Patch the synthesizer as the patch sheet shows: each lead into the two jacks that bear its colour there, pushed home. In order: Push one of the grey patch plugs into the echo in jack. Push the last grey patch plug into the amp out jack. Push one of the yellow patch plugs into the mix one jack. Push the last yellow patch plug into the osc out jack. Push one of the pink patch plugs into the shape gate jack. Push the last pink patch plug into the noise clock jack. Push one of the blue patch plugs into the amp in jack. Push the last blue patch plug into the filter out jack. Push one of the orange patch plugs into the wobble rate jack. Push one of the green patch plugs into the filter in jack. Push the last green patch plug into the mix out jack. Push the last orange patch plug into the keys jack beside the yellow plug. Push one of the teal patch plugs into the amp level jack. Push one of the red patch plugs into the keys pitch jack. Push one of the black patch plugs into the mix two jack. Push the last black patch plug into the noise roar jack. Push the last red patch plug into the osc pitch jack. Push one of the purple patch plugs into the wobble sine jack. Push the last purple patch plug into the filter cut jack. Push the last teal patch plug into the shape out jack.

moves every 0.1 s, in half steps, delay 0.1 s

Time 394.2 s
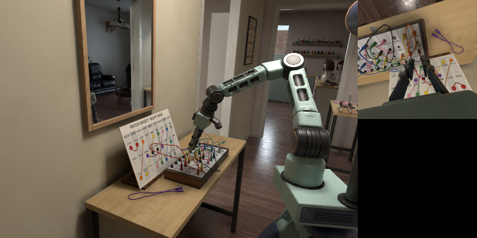C516 R519614533475596512459501409024e619518528

R485496460487478473500
R479500454489476472500
R474502449493474474500e417528509
R467508447495474474500e406532505
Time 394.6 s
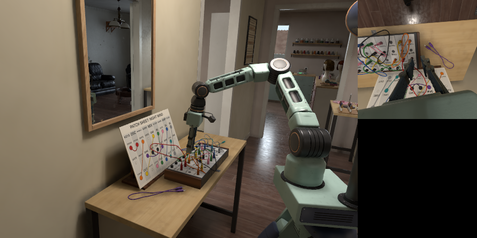C516 R515614523494600501477500403024e604524531

R461516446496476473500
R455526451497476473500
R448536452497474473500
R447542460499474474500
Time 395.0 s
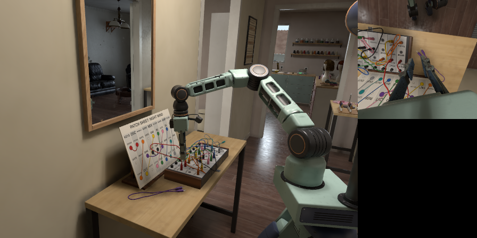C516 R505619512515599499496500400024e580532528

R449548465501474475500
R453554471502476473500e391572454
R458558475504476472500e395578445
R465562480506478474500e409576442
